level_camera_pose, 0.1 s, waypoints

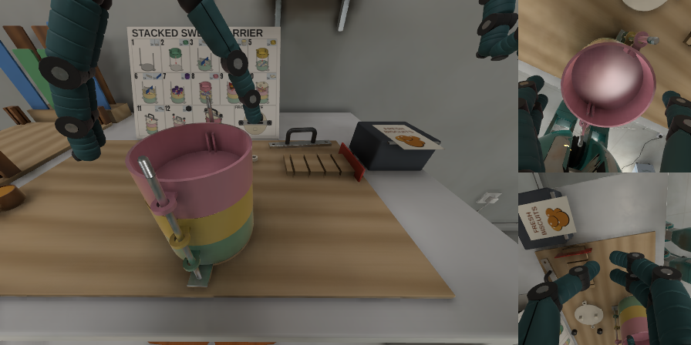R 246 -2 215, 0 100 1, -12 1 -99, 10, tips 0 -14 146, 12 14 147, -12 13 147. L -74 61 161, 1 100 0, 90 -1 43, 126, tips 0 75 145, 12 -74 146, -12 -74 147. Base. Head 0 37. Camera 233, 0 60 80, 100 0 0
R562499304500600501488501401010t500500500i500500500m500500500 L481515290501600500590499543126t500500500i500500500m500500500 B500500500 E500500

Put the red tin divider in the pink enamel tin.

R559507309499600498453498412009i500499500m500499500 L467509294500600500590500543126 E500498
